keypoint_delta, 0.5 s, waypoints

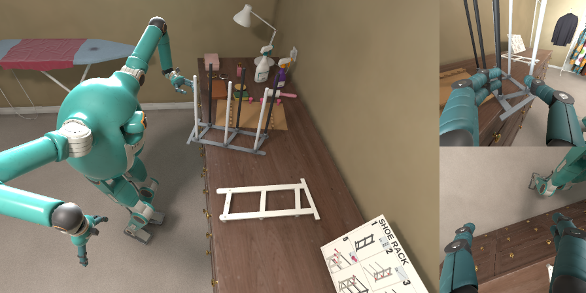R -391 887 395, -5 98 18, 13 -17 98, 126, tips 0 -75 146, 12 74 147, -12 74 147. L -144 903 1309, 62 6 -78, -78 1 -62, 38, tips 0 28 145, 12 -27 147, -12 -27 146. Base. Camera 1105, 3 72 69, 100 -4 0

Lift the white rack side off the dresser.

R501500501499500499499500499i500500500m500500500 L500500500504500502497500497t500500500i500501500m500500500 B532444688
